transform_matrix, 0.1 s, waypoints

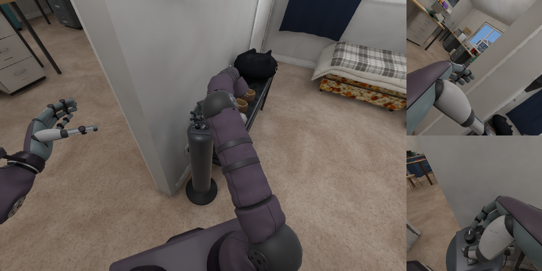R 614 -187 728, -46 55 -69, 77 64 0, 21, tips 15 16 140, 15 68 141, 7 35 79, -9 32 70, -22 32 63. L 502 185 999, 48 -87 -6, -87 -48 -10, 114, tips 15 24 137, 21 -109 141, 4 -109 141, -13 -110 136, -28 -111 118. Camera 46 -24 1345, 61 -20 -76, -31 -95 0
right matrix: -0.446 0.767 -0.461 0.614 0.533 0.642 0.552 -0.187 0.719 0.000 -0.695 0.728; gripper: 0.021; thumb: 0.015 0.016 0.140; index: 0.015 0.068 0.141; middle: 0.007 0.035 0.079; ring: -0.009 0.032 0.070; little: -0.022 0.032 0.063
left matrix: -0.060 -0.873 0.483 0.502 -0.100 -0.476 -0.873 0.185 0.993 -0.101 -0.059 0.999; gripper: 0.114; thumb: 0.015 0.024 0.137; index: 0.021 -0.109 0.141; middle: 0.004 -0.109 0.141; ring: -0.013 -0.110 0.136; little: -0.028 -0.111 0.118

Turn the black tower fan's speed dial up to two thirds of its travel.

right matrix: -0.442 0.768 -0.464 0.614 0.530 0.641 0.555 -0.187 0.724 0.000 -0.690 0.728; gripper: 0.015; thumb: 0.015 0.021 0.140; index: 0.015 0.062 0.141; middle: 0.007 0.035 0.080
left matrix: -0.061 -0.873 0.483 0.501 -0.100 -0.476 -0.874 0.185 0.993 -0.102 -0.058 0.999
